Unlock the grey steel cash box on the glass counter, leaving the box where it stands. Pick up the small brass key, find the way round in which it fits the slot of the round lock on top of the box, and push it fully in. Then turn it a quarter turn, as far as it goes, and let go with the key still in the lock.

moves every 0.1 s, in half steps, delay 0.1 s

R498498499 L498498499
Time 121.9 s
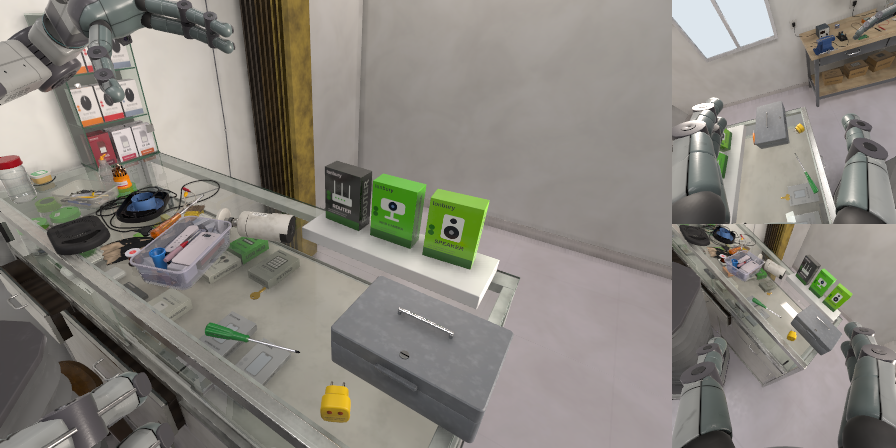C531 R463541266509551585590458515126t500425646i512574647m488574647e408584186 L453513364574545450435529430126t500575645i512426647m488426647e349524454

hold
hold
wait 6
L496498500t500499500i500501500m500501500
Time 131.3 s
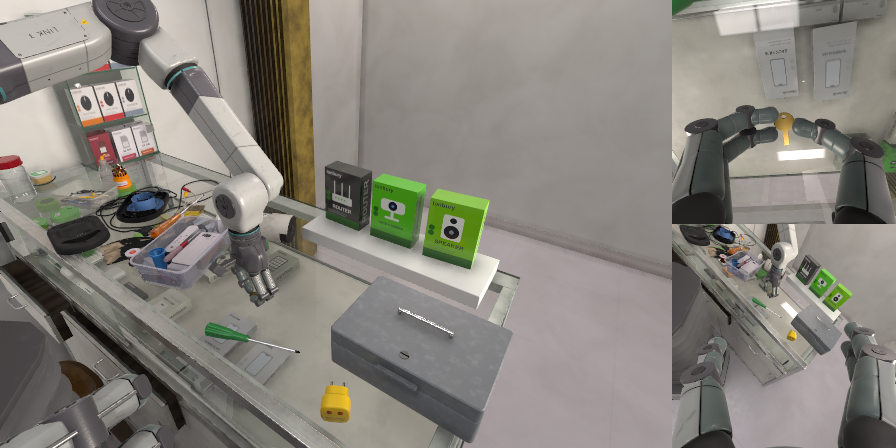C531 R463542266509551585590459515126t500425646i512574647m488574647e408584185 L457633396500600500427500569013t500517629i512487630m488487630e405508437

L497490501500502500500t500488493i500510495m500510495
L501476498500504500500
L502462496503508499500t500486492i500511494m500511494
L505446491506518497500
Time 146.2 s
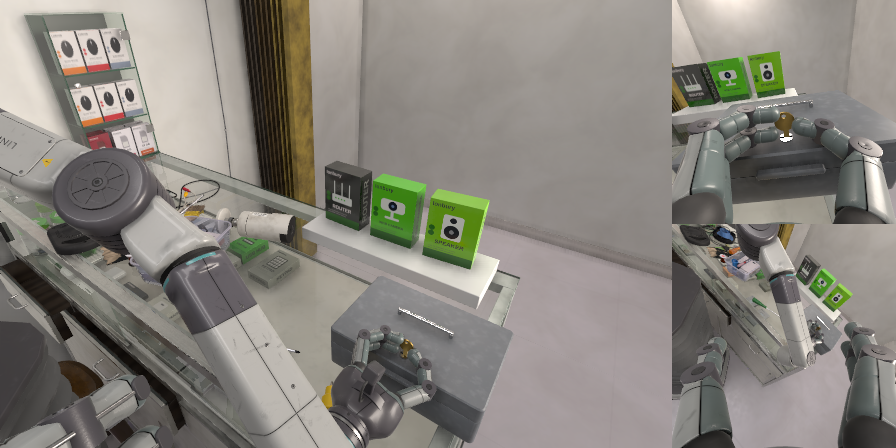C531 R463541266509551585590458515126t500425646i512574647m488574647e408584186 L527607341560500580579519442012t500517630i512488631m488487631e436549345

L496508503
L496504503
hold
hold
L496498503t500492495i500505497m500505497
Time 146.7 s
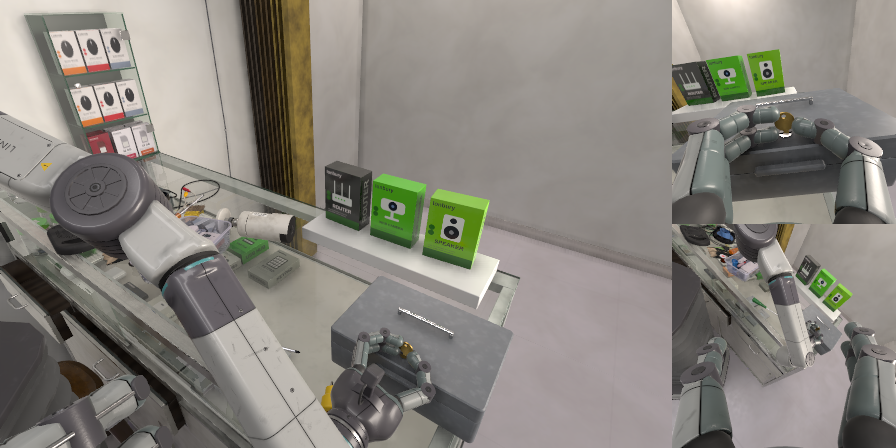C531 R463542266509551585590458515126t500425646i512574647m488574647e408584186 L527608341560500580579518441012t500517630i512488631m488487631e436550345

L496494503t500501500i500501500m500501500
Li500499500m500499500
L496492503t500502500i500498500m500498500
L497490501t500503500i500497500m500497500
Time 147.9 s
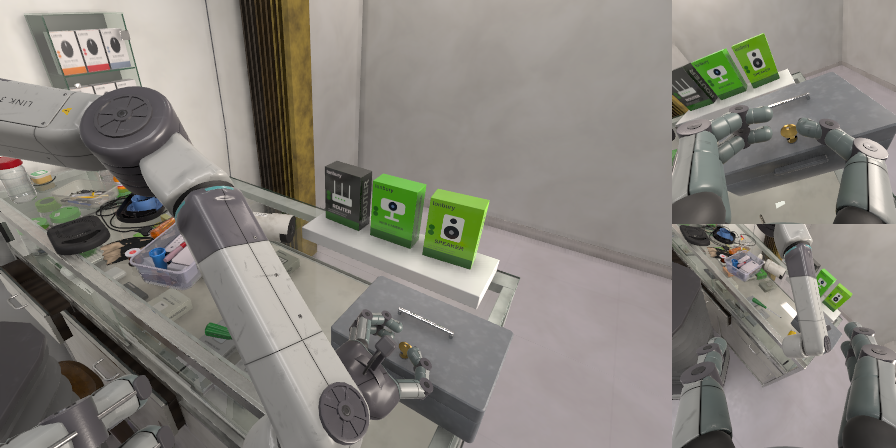C531 R463542266509551585590459515126t500425646i512574647m488574647e408584186 L526602340561527574564537433023t500521629i512481631m488481631e442533359

L500490504479528552500
L502494505481532549500
L502498505480534546500
L503498508477538544500
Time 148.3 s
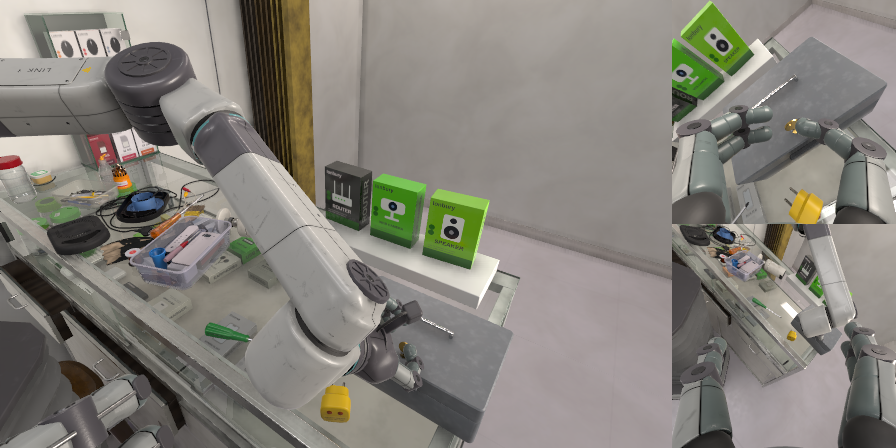C531 R463542266509551585590458515126t500425646i512574647m488574647e408584186 L526601340557561556532547417022t500520630i512481631m488481631e442524376

L503498508476540542500
L502500510475544539500
L503502508474544534500
L503502511473546531500
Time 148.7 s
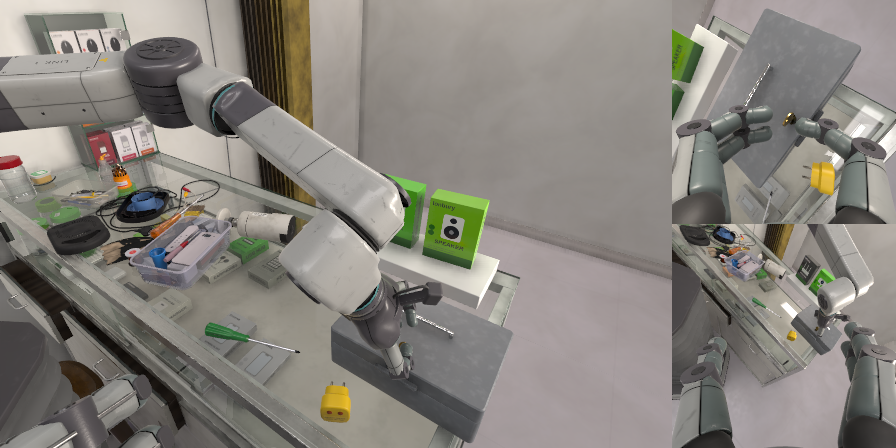C531 R463542266509551585590459515126t500425646i512574647m488574647e408584186 L526601340546585527491535407022t500520630i512481631m488481631e439524391

L502502510473548526500
L503502508472544519500
L503502508475538514500
L499502506482526509500
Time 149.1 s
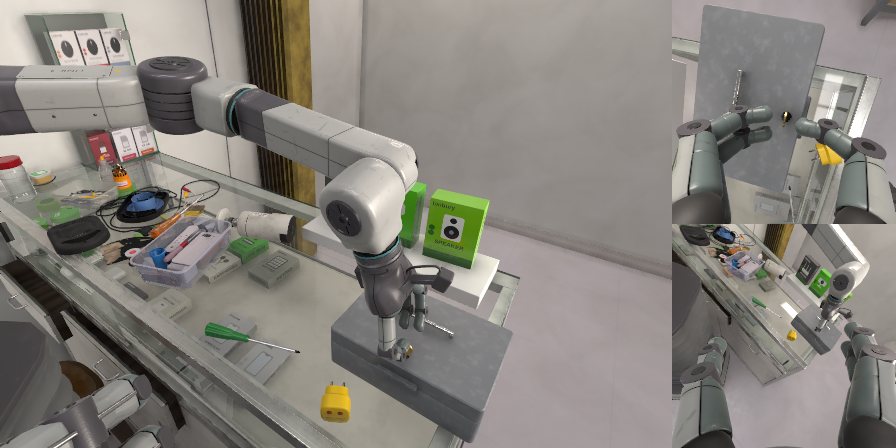C531 R464542266509551585590459515126t500425646i512574647m488574647e408584186 L527602340533594499457514411022t500520630i512481631m488481631e436531402

L498500504488516505500
hold
hold
hold
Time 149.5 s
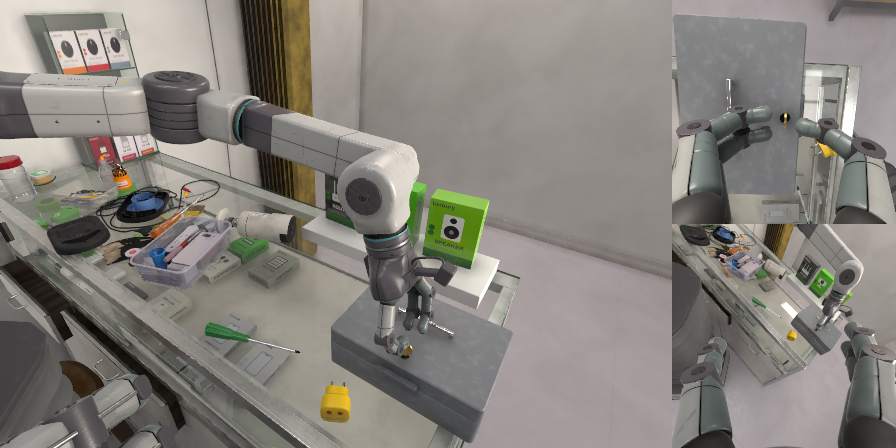C531 R464542266509551585590459515126t500425646i512574647m488574647e408584186 L527603341525595482442500419022t500520630i512481631m488481631e435535403

hold
L496504503t500498500i500502500m500502500
L496510503t500497498i500503498m500503498
L497520501t500498500i500503500m500502500
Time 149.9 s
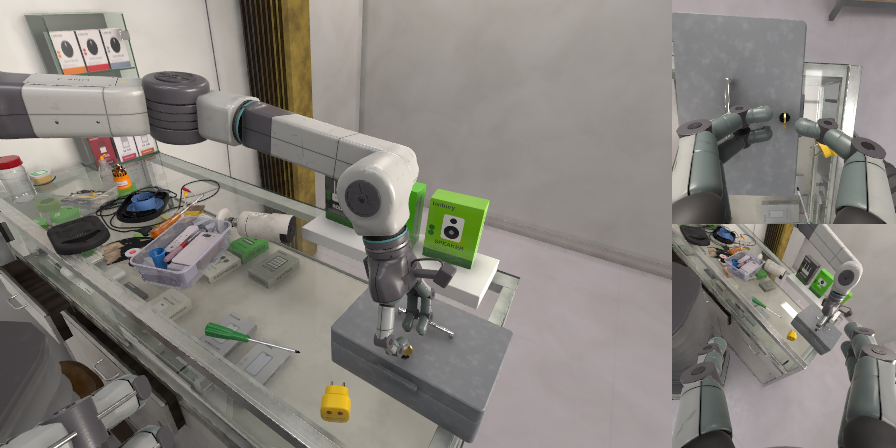C531 R463542266509551585590459515126t500425646i512574647m488574647e408584186 L527604341525595482442500418020t500519629i512482631m488482631e435536404

L497524501t500499499i500502499m500502499
L497522501t500495498i500505498m500505498
L497514501t500500501i500501500m500500501
Lt500497499i500503499m500503499
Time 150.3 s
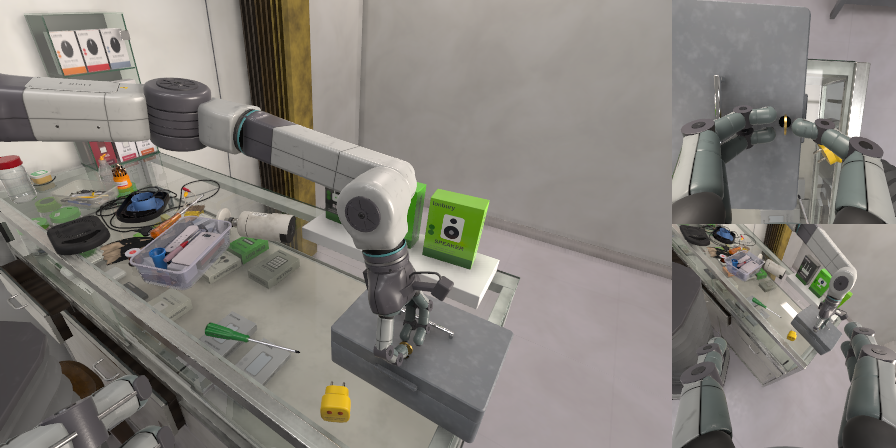C531 R464542266509551585590459515126t500425646i512574647m488574647e408584186 L527609341525595482442500418015t500516628i512485630m488484630e435538403

Lt500500501i500499501m500500501
Lt500498499i500502499m500502499
L496498503t500501501i500499501m500500501
Lt500499501i500502501m500502501
Lt500496501i500504501m500504501
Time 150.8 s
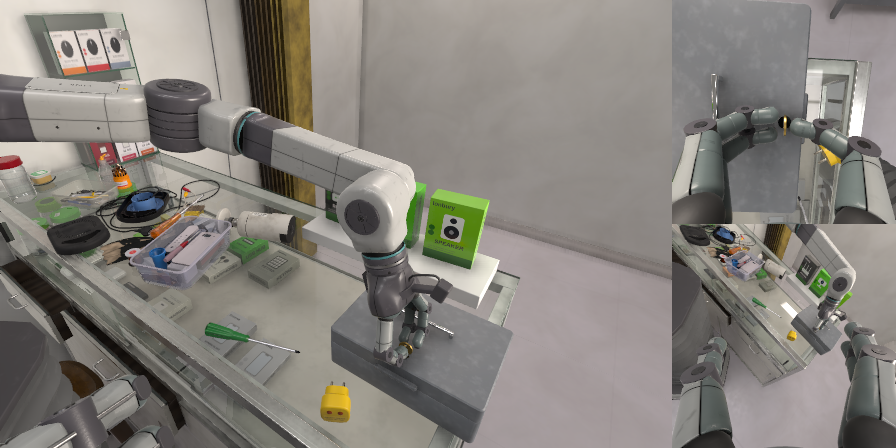C531 R463542266509551585590459515126t500425646i512574647m488574647e408584186 L527610341525595482442500418011t500515628i512486630m488486630e435538403

L497496501m500505500
Lt500496500i500505500m500505500
Lt500496500i500505500m500505500
L497498501i500505500m500505500
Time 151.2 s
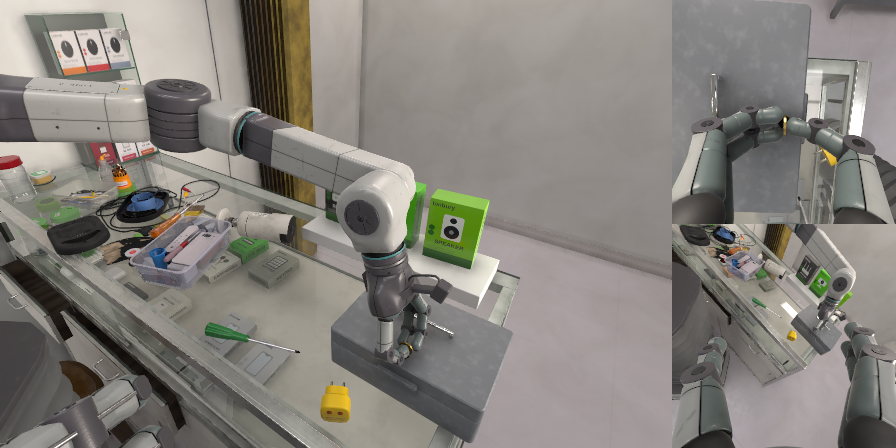C531 R464542266509551585590459515126t500425646i512574647m488574647e408584186 L527610341525595482442500418002t500510629i512491631m488491631e435538403

L497502501t500501500i500501500m500501500
L496504503t500495496i500505497m500505497
L496506503t500488491i500510493m500510493
L497504501t500483487i500513490m500513490
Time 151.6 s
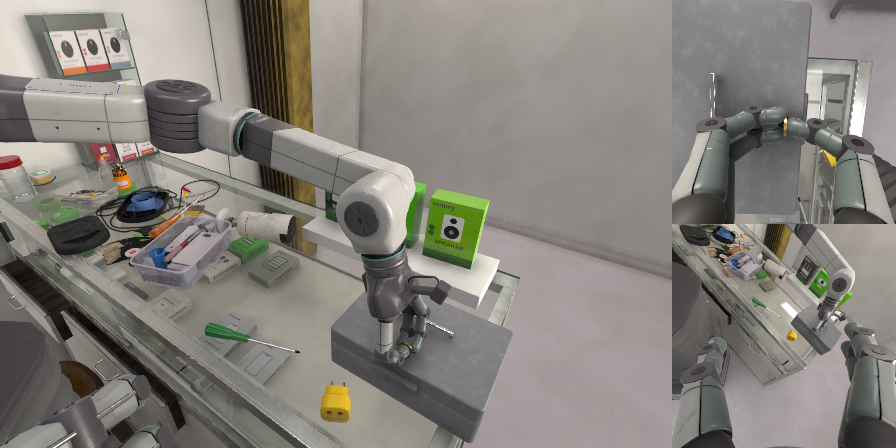C531 R463542266509551585590459515126t500425646i512574647m488574647e408584186 L527610341525595482442500418000t500509628i512494630m488494630e435539403

L497504501t500485489i500513492m500512492
Lt500484489i500514492m500514492
L497504501
L497504501
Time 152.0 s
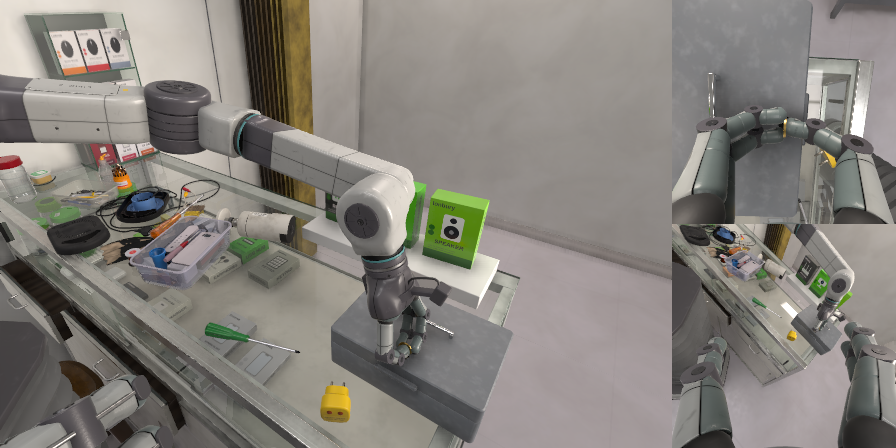C531 R463542266509551585590458515126t500425646i512574647m488574647e408584186 L527611341525595482442500418000t500508628i512494630m488494630e435539402

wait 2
L497504501500498500500
L497504501500492500500
L497502501500482500500
L497502501500474500500
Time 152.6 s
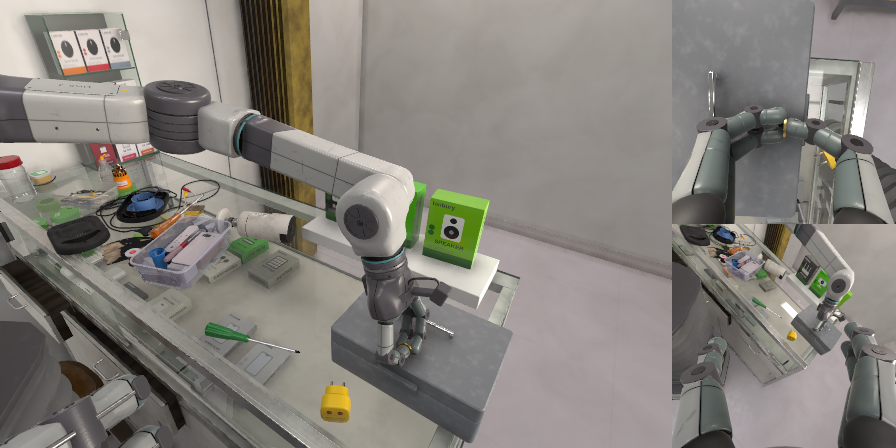C531 R463542266509551585590458515126t500425646i512574647m488574647e408584186 L527611341526595483444500417000t500508628i512494630m488494630e435539402

L497502501500470500500
L497502501500466500500
L497502501500464500500
L497502501500462500500
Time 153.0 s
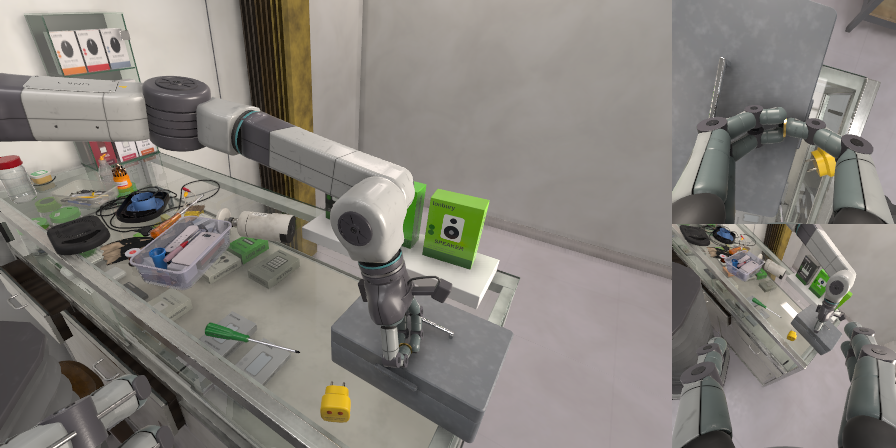C531 R463542266509551585590459515126t500425646i512574647m488574647e408584186 L527611341529595489464500407000t500508628i512494630m488494630e435537402

L497502501500464500500
L497502501500464500500
L497502501500462500500
L497502501500462500500
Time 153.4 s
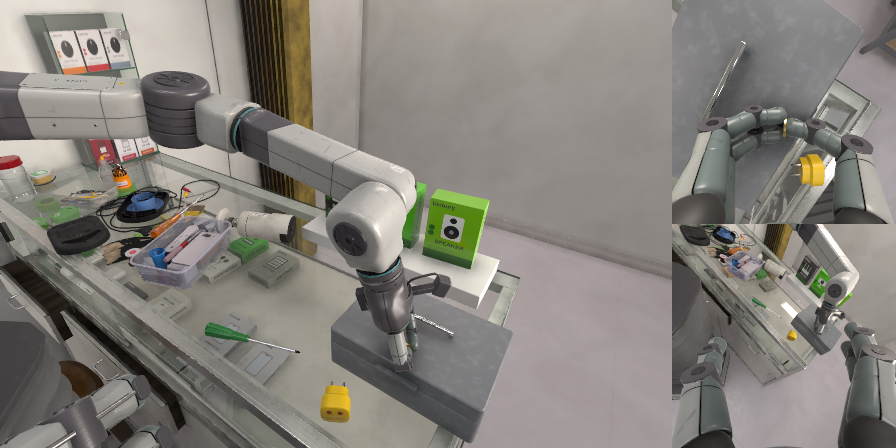C531 R463542266509551585590458515126t500425646i512574647m488574647e408584186 L527611341531595497491500400000t500508628i512494630m488494630e437535399

L497502501500462500500
L497502501500462500500
L497502501500462500500
L497502501500462500500
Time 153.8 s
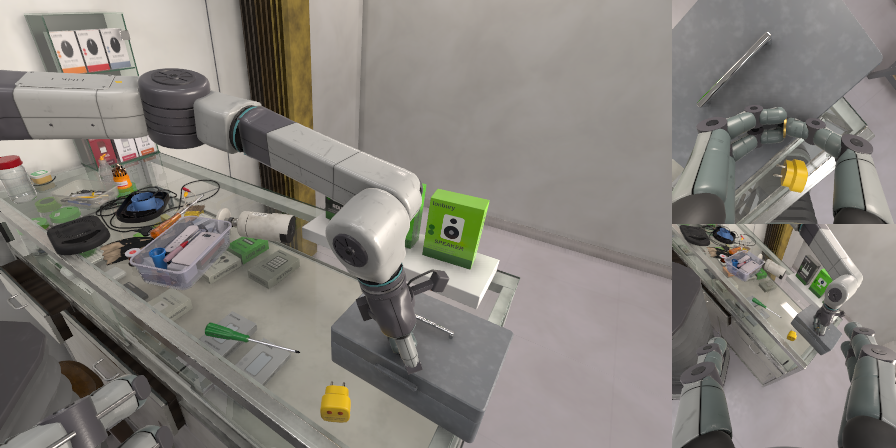C531 R463542266509551585590458515126t500425646i512574647m488574647e408584186 L527611341530595506519500402000t500508628i512494630m488494630e438534395

L497502501500462500500
L497502501500464500500
L496502500501464498500
L497502501501462498500
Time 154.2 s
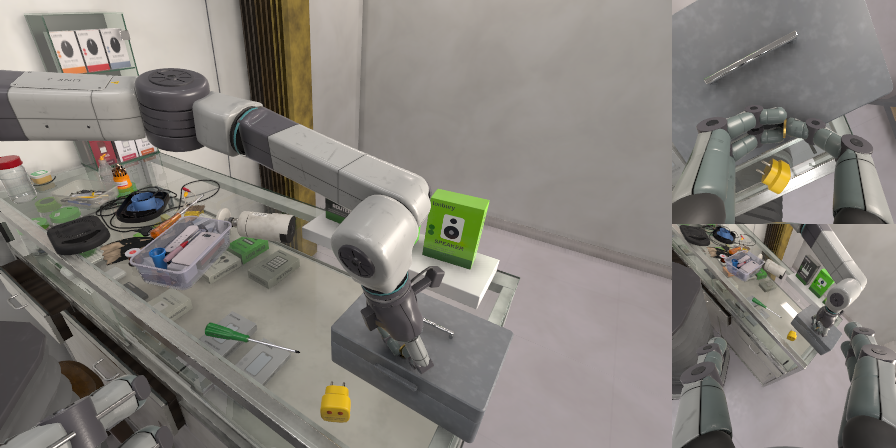C531 R463542266509551585590459515126t500425646i512574647m488574647e408584186 L527611342527595513543500410000t500508628i512494630m488494630e440533390

L497504501500462500500
L497502501500462500500
L497502501500464500500
L497502501500464500500
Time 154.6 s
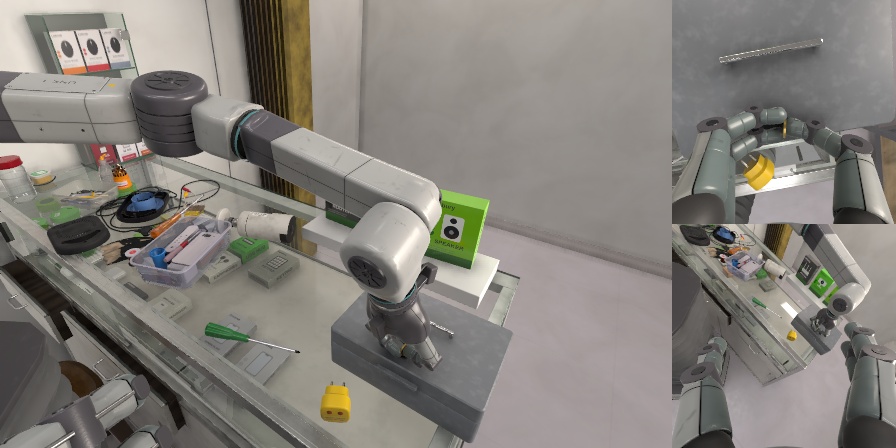C531 R463541266509551585590458515126t500425646i512574647m488574647e408584186 L527611342522595522569500427000t500508628i512494630m488494630e441533385

L497504501500462500500
L497504501500462500500
L497502501500462500500
L497502501500462500500
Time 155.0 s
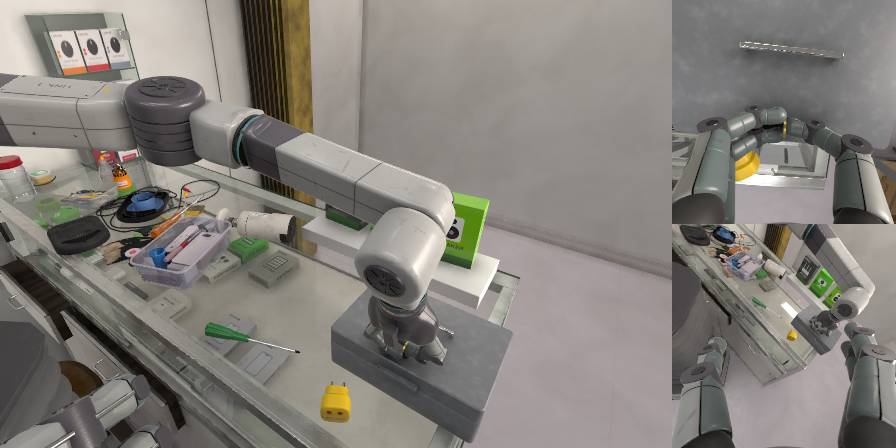C531 R463541266509551585590458515126t500425646i512574647m488574647e408584186 L527611342515595527586501449000t500508628i512494630m488494630e442534378

L497502501500466500500
L497502501499474497500
L497502501499482497500
L497502501500492500500
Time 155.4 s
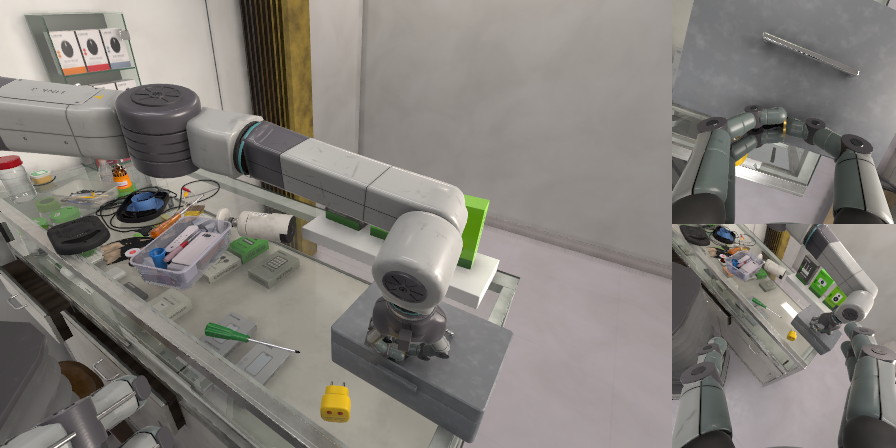C531 R463542266509551585590459515126t500425646i512574647m488574647e408584186 L527611342509595530596500471000t500508628i512494630m488494630e442535372

hold
hold
L496500503500514500500t500488492i500511493m500511493
L496498503500528500500t500496498i500504498m500504498
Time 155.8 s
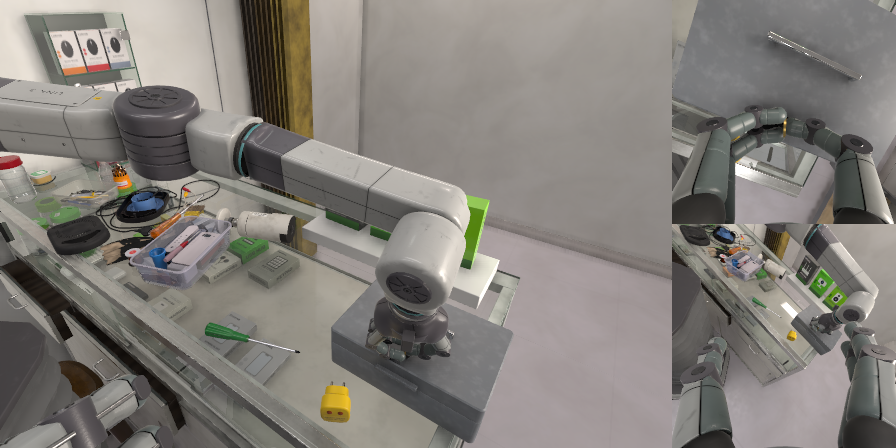C531 R463541266509551585590458515126t500425646i512574647m488574647e408584186 L527611342508595530597500475000t500508628i512494630m488494630e442536370

L496498503500534500500t500501500i500499500m500499500
L496496503498532499500
L496492503498522499500t500502500i500498500m500498500
L496484503t500502500i500498500m500497500
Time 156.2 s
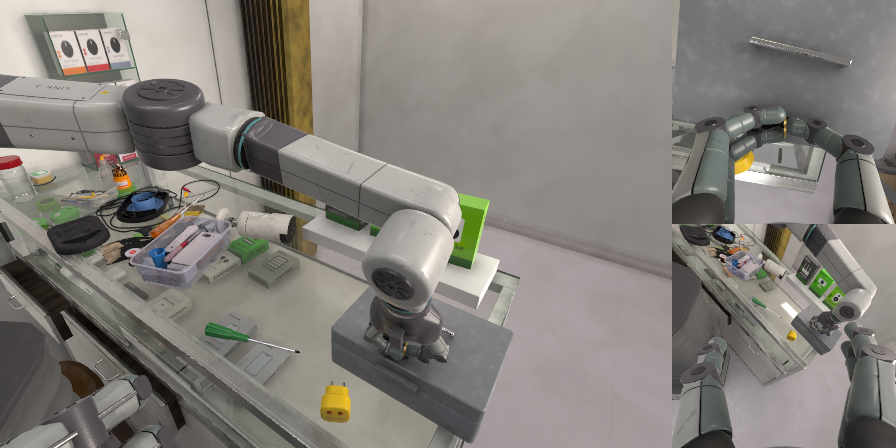C531 R464542266509551585590459515126t500425646i512574647m488574647e408584186 L527611342514595527589500454000t500510629i512493630m488493630e442534377

L495470502t500506500i500493500m500493500
L493460501497504496500t500512501i500488500m500488500
L485448503493514492500t500515502i500484500m500484500
L476438508487524486500
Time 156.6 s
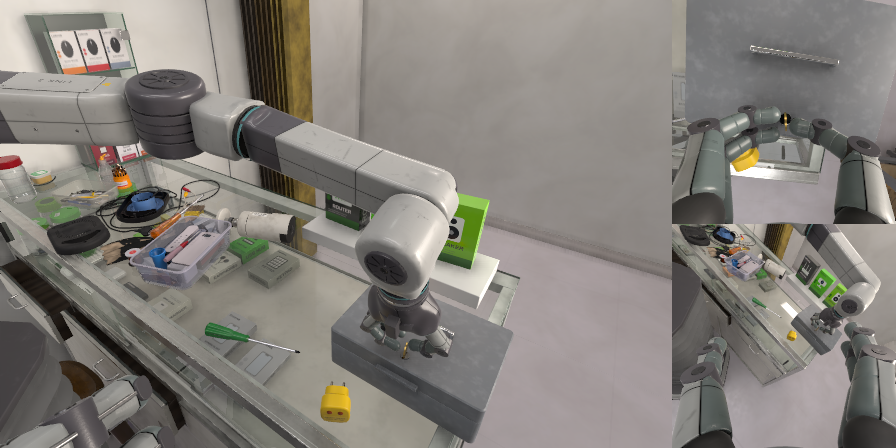C531 R464542266509551585590459515126t500425646i512574647m488574647e408584186 L526606342517595526586499449013t500516629i512486630m488487630e442531381

L465438511482532479500
L458440512480540474500t500502500
L456440511482542470500t500500499
L461448507486538470500
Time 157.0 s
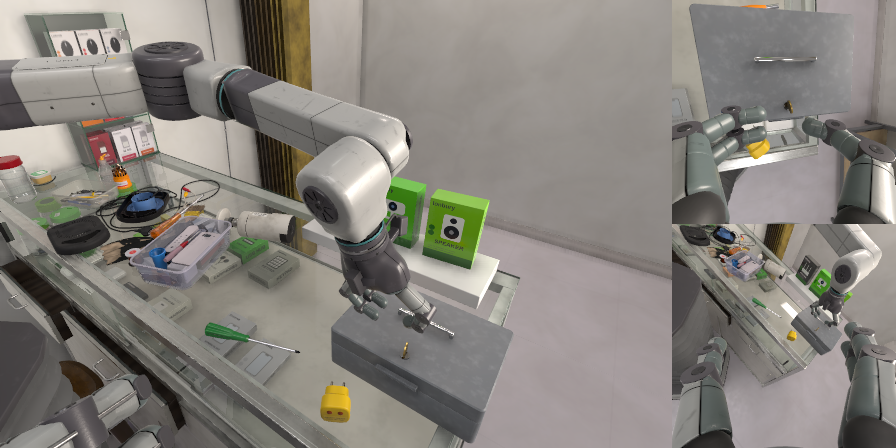C531 R463541266509551585590459515126t500425646i512574647m488574647e408584186 L520593343536593508570479432035t500527631i512475630m488475630e434524405

L470462505490528477500
L480476503494518486500
L491488500497508494500
hold
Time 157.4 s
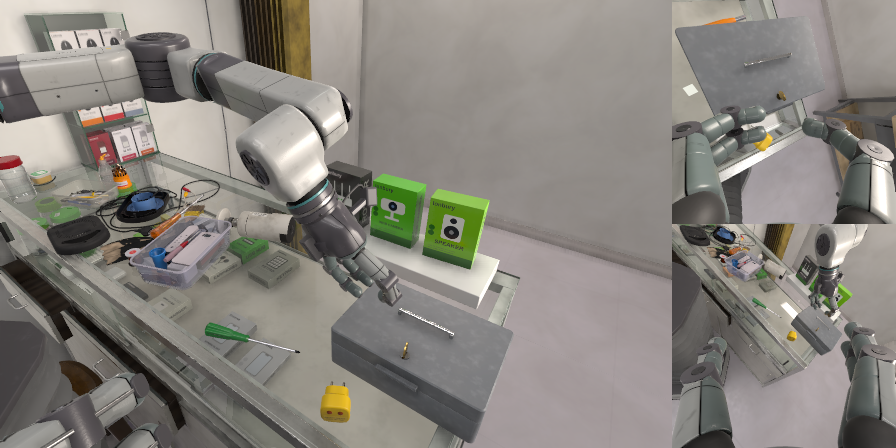C531 R463541266509551585590458515126t500425646i512574647m488574647e408584186 L514584344552585492548463421035t500527630i512474630m488474630e425523421

hold
L496498503
hold
hold
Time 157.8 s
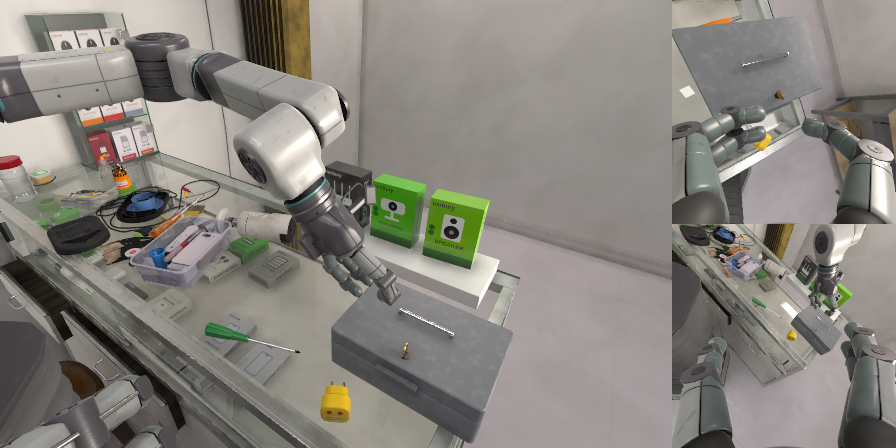C531 R464542266509551585590459515126t500425646i512574647m488574647e408584186 L514584343552585490547462420035t500527630i512474630m488474630e424523422

hold
hold
hold
hold
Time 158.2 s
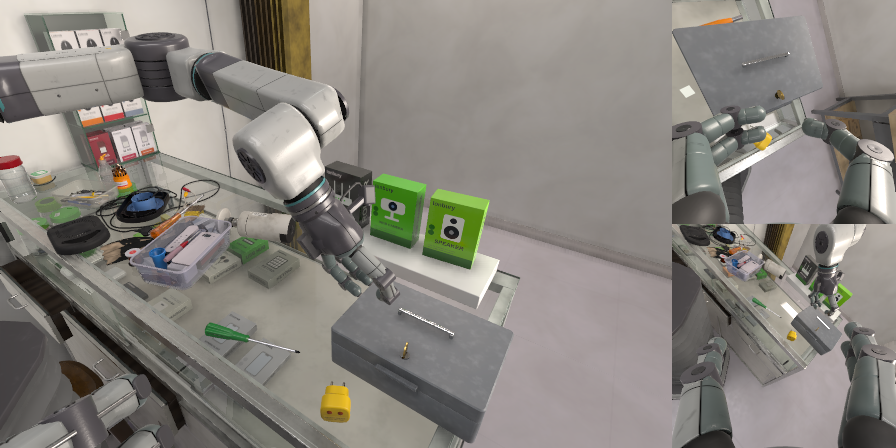C531 R463542266509551585590459515126t500425646i512574647m488574647e408584186 L514584343552585490547462421035t500527630i512474630m488474630e424523422

hold
hold
hold
hold
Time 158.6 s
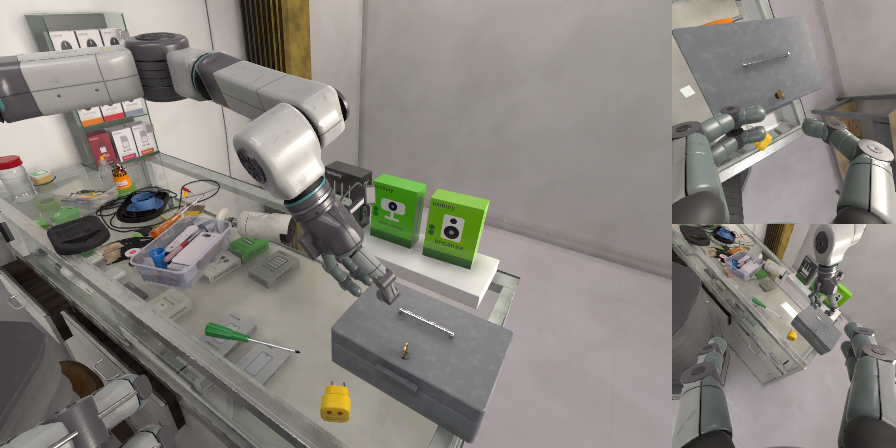C531 R464542266509551585590459515126t500425646i512574647m488574647e408584186 L514584343552585490547462421035t500527630i512474630m488474630e424523422

done
